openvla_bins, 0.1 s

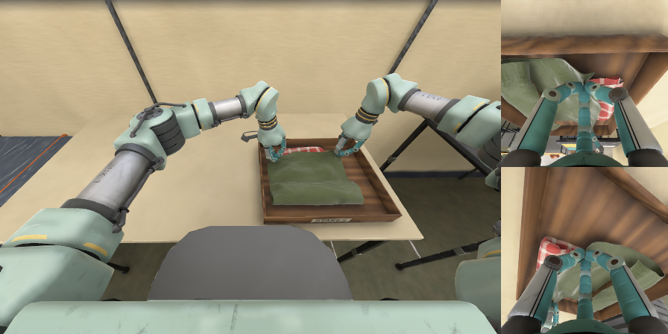R 348 -60 650, -11 63 77, 0 77 -64, 0, tips 0 -8 148, 4 6 147, -6 6 149. L 96 -43 644, 26 62 74, -48 -58 66, 0, tips 0 9 147, 7 -6 148, -2 -2 146. Base. Head 0 50. Camera 532, 0 -64 -77

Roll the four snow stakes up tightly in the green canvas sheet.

129 127 119 128 128 128 11 128 128 128 128 128 128 128 128 128 129 127 119 128 128 128 2 128 128 128 128 128 128 128 128 128 128 128 128 128 128
